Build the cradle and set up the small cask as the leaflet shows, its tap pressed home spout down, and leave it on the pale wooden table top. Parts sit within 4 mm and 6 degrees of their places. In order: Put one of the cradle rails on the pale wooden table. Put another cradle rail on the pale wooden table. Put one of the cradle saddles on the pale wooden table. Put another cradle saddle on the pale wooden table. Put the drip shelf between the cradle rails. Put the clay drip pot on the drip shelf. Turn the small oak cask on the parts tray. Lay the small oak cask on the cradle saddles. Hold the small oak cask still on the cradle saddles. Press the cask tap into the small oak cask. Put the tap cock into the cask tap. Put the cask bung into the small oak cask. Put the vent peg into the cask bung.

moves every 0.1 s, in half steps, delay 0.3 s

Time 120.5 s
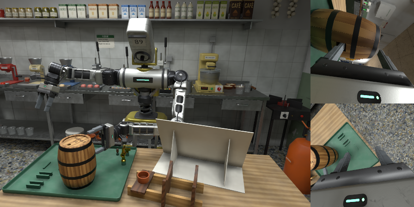C516 R354579483474588461416500554075e350546572 L421607450440500420500400500099e526606503

L493500491
L496500497
L500500498
hold
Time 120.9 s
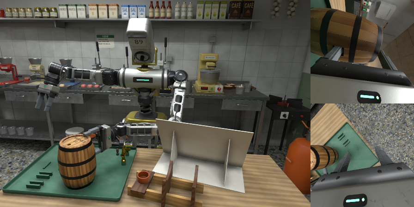C516 R354579483474588461416500554075e350546572 L419607446440500420500400500099e523605502

L500500500500500500460
L500502500500500500460
L500500500500500500460
L500500500500500500490
L500500500500500500490
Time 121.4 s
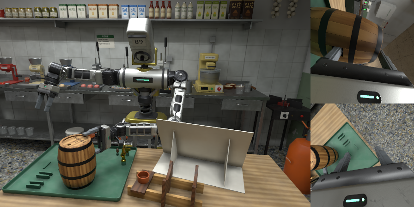C516 R354579483474588461416500554075e350546572 L418607446440500420500400500088e522604502

L500500500500500500490
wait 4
L490490487509498493500
L481482476519496488500
L476478469522496483500
L474478465524496483500
L471478461526496483500
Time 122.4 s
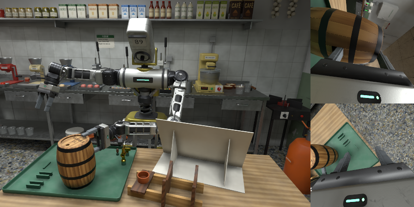C516 R354579483474588461416500554075e350546573 L417606444441506419496400495088e521603501

L471478463524498483500e454438469
L474474465522498485500
L478468466521498487500
L479450472515500490500
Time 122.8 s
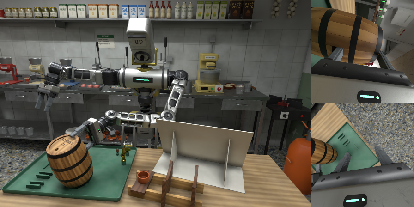C516 R354579482474588461416500554075e350546572 L410601436446530421483405475088e512593494

L483432476511504493500
L497426478506514497500
L515428476498526502500
L535432476495536505500
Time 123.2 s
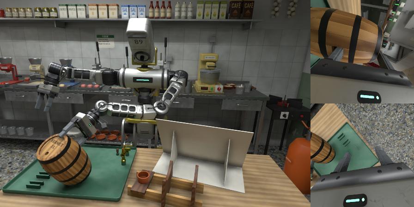C516 R354579482474588461416500554075e350546572 L406595429451549428472413460088e502579490

L548436480495542505500
L553446488496538500500
L553456492500534498500
L566466494505536493500
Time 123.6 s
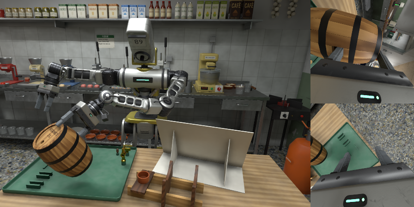C516 R354579482474588461416500554075e350546573 L410581424437551442463414465088e508571484

L584474494507538487500
L594480497506536483500
L597488502508534479500
L597492504507530475500
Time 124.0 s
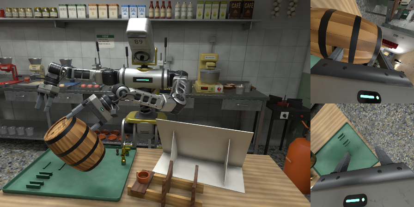C516 R354579482474588461416500554075e350546573 L424573422426556464450417475088e522566478

L599496502507528473500
L601498500505524473500
L600498498505520471500
L591500499503514473500
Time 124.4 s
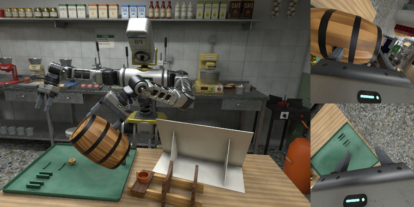C516 R354579482474588461416500554075e350546573 L445572422431571486430430487088e531560476

L580500498501508476500
L582504498501508474500
L590506497500512470500
L598512498500516466500
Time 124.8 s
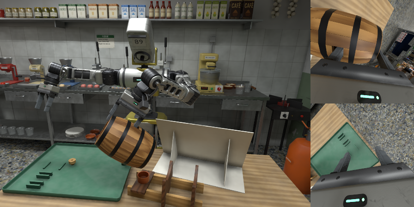C516 R354579482474588461416500554075e350546573 L465572421446584497416446496088e536553475

L602512498500518464500e520472502
L602516498497520462500e525476503
L600516498495522462500
L593518499496522466500
